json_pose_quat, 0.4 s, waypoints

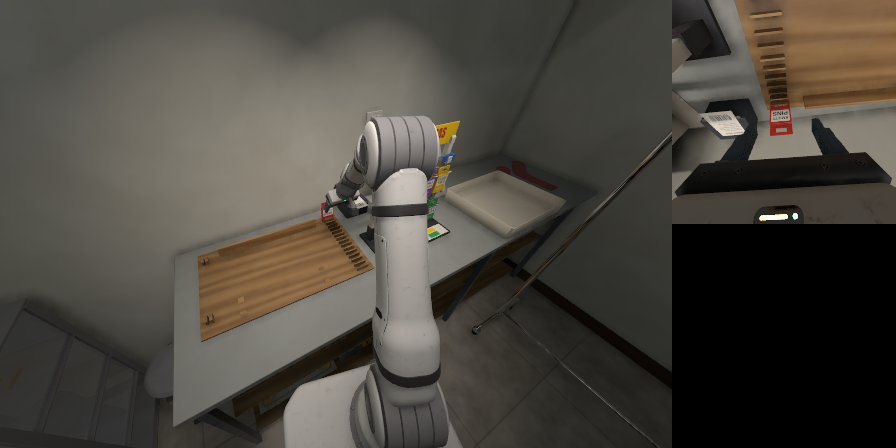R 703 -49 174, 50 12 -86, -21 98 1, 78. Base. Head -14 41. Camera 5 129 715, 73 -18 -66, -24 -97 0
{"arm": {"position": [0.703, -0.049, 0.174], "rotation": [0.263, -0.099, 0.959, 0.034], "gripper": 0.078}, "base": [0.000, 0.000, 0.000], "head": [-0.247, 0.721]}

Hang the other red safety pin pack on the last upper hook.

{"arm": {"position": [0.791, -0.043, 0.095], "rotation": [0.259, -0.101, 0.960, 0.027]}}
